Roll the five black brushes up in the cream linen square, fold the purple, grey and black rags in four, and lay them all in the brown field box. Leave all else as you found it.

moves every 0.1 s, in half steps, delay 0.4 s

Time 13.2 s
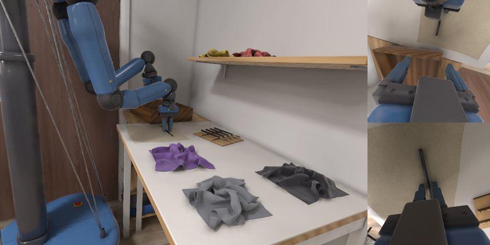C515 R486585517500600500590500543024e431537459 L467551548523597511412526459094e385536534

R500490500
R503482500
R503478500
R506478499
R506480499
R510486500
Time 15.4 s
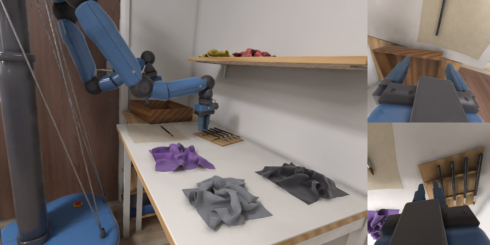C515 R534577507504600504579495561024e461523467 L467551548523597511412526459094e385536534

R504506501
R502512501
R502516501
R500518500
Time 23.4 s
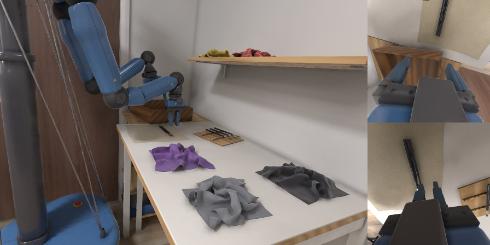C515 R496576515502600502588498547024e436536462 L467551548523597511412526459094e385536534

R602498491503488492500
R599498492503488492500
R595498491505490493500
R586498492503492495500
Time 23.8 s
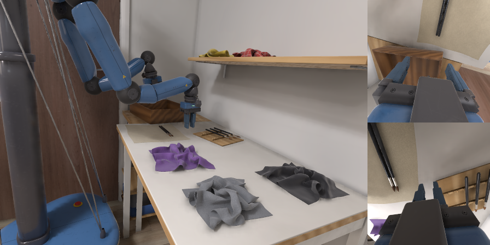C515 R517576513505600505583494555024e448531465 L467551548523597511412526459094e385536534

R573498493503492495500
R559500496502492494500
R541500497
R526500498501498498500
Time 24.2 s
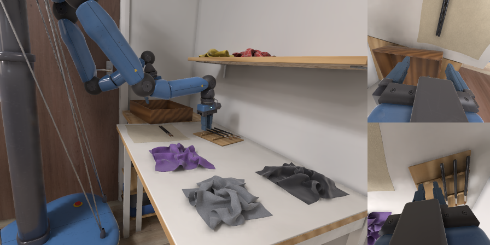C515 R539576511508599508578489561024e462523468 L467551548523597511412526459094e385536534

R513502502
R505508503
R503512502
R502516501
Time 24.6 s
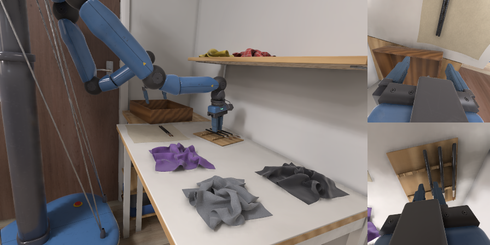C515 R550576510510599509575486564024e472514469 L467551548523597511412526459094e385536534

R500516500
R499516502
R499514502
R500508500
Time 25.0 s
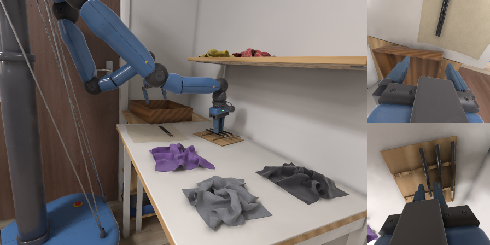C515 R552578510510599510575486565024e474512470 L467551548523597511412526459094e385536534

R500504500
hold
hold
hold
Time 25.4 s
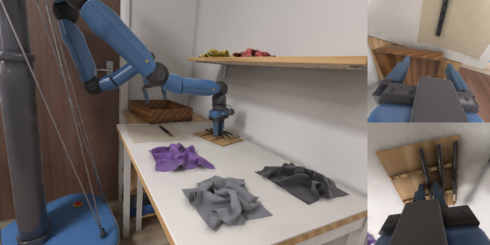C515 R552582510510599510575486565024e475511470 L467551548523597511412526459094e385536534

R500498500
hold
R500498500
hold
R500498500
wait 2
R500498500500500500476
hold
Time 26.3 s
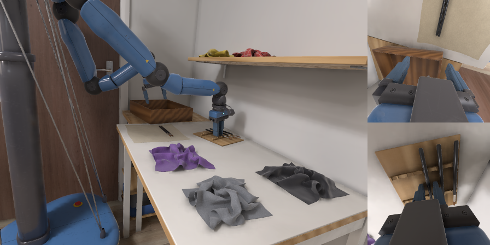C515 R552582510511599510575486565024e475511470 L467551548523597511412526459094e385536534

hold
R498500499
hold
hold
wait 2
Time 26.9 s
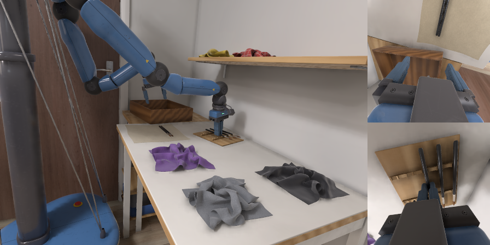C515 R552582511511599510575486565009e475511470 L467551548523597511412526459094e385536534

hold
hold
hold
R500502500
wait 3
R498496499
R498488499
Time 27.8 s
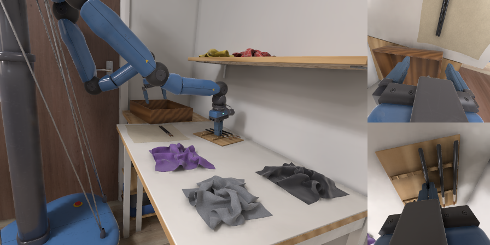C515 R552582510511599510575486565006e475511470 L467551548523597511412526459094e385536534

R498480499
R498474499
R497472498
R497476498
R494486498
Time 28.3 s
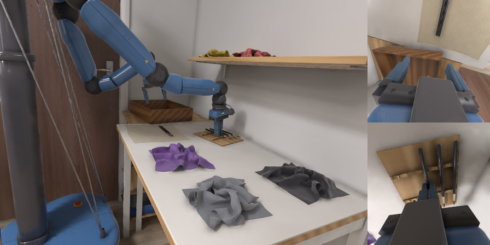C515 R552581510511599510575486565006e474512470 L467552548523597511412526459094e385536534

R490494500
R474498502499502502500
R457500502498506503500
R439500503498508503500
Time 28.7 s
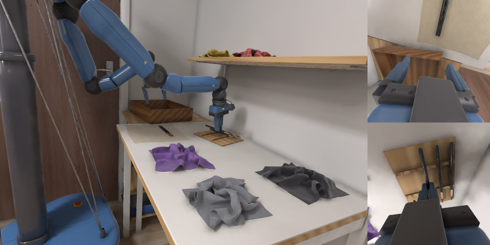C515 R551576510511599510575486565006e473513469 L467551548523597511412526459094e385536534

R426500504498508503500
R415500506497510505500
R407502507497512505500
R401502508495512507500
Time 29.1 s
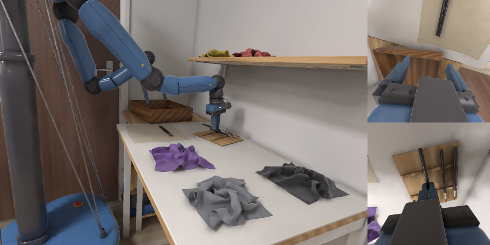C515 R546575510510599509576487563006e469517469 L467552548523597511412526459094e385536534

R397502508495512507500
R395502509497512508500
R398502509497510508500
R404502508497510505500
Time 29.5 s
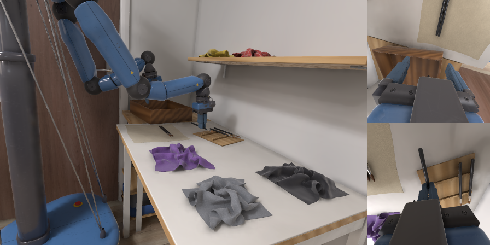C515 R528575511508600506581490557006e455527466 L467551548523597511412526459094e385536534

R409504507497510505500
R419504507498510506500
R432504506498508506500
R450504504498504503500
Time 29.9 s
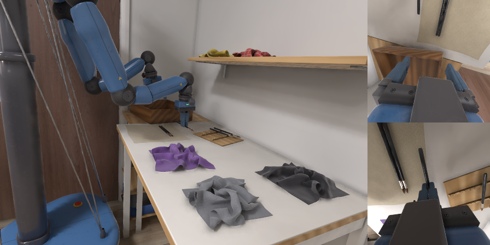C515 R505575513504600503586495550006e442534463 L467551548523597511412526459094e385536534

R467504501499502502500
R480506501
R487510501
R492514501
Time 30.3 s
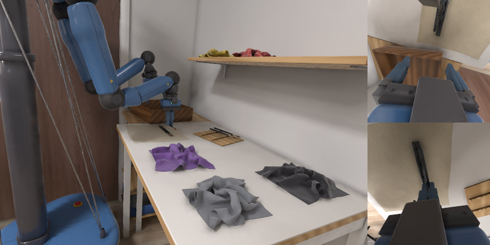C515 R487576515501600500590499544006e432537459 L467551548523597511412526459094e385536534

R493518500
R496518499
R496518499
R497514500
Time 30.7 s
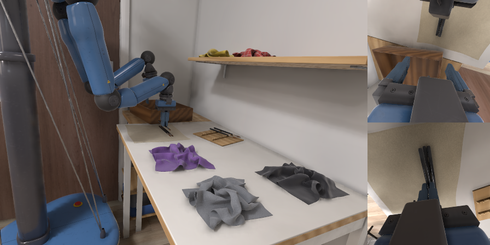C515 R482577515500600500590500543006e429538458 L467551548523597511412526459094e385536534

R497510500
hold
hold
hold
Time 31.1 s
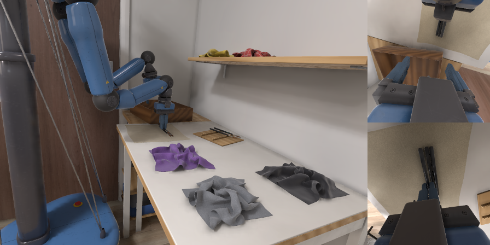C515 R481582515500600500590500543006e428539457 L467551548523597511412526459094e385536534

R500500500500500500517
hold
hold
hold
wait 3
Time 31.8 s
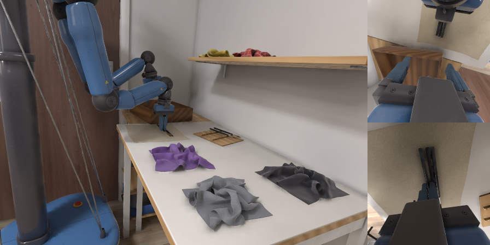C515 R480583515500600500590500543006e428539456 L467551548523597511412526459094e385536534

hold
R501494498
R503488500
R503480500
R503476500
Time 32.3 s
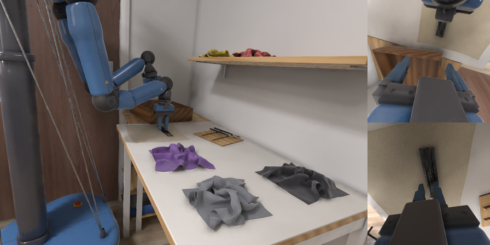C515 R480583515500600500590500543023e428539456 L467551548523597511412526459094e385536534

R504476501
R507480500
R510486500
R513492499
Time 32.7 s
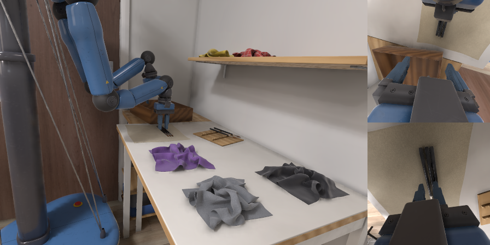C515 R481581515500600500590500543023e428539457 L467551548523597511412526459094e385536534

R526498498501498498500
R542500500502496497500
R556500500502494497500
R569500500503494495500
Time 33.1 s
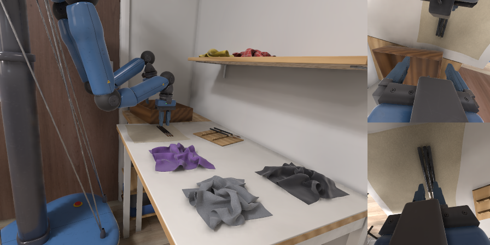C515 R482576515500600500590500543023e430538458 L467551548523597511412526459094e385536534

R582500499503492492500
R590498500504490491500
R596498499506490492500
R602498498506490492500
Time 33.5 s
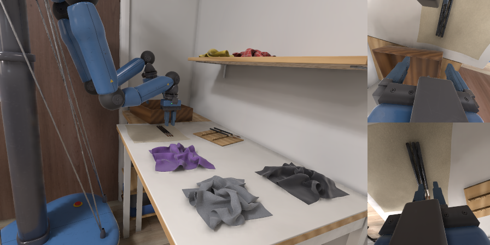C515 R491576515502600501589498545023e434537460 L467551548523597511412526459094e385536534

R603498499507490490500
R603500499507490490500
R600500500504490491500
R598498500504490491500
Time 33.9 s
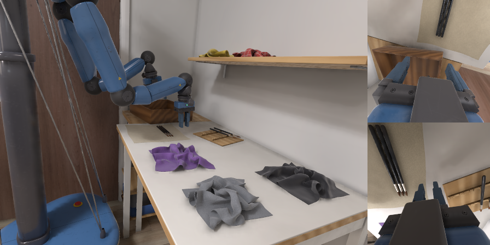C515 R507576515506600504586493551023e444533464 L467551548523597511412526459094e385536534

R590498500506490492500
R582498502506492492500
R569498502503494492500
R557498503502494494500
